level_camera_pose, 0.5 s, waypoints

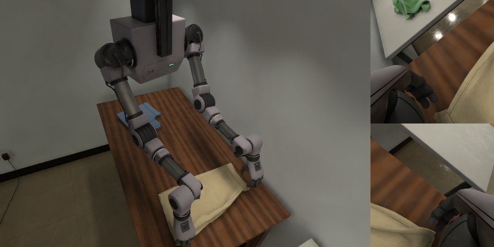R 32 921 414, -19 91 37, 41 42 -81, 52, tips 15 13 124, 24 80 125, 5 80 126, -14 81 122, -35 80 110. L 355 921 674, -12 96 26, -43 -29 86, 52, tips 15 -13 124, 23 -80 125, 5 -80 125, -14 -81 122, -35 -80 109. Base. Camera 1015, 3 64 77, 100 -4 0
R508730353481591537541542419052t500500500i500500500m500500500r500500500l500500500 L589730419488596526457471586052t500500500i500500500m500500500r500500500l500500500 B500500500

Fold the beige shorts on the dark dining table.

R508730355481591536544541420065t500492500i501508500m500508500r499508500l499505500 L589730419487596526457471586052l499500500
